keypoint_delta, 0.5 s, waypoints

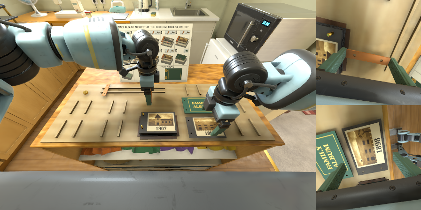R 197 353 206, 2 100 -1, 1 -1 -100, 106. L -39 348 337, 0 100 2, -1 -2 100, 95. Base. Head 0 52. Camera 436, 0 79 62, 100 0 0

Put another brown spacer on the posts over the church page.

R500501500500499500500499500 L477495392500502493498500505 B500500500 E499499
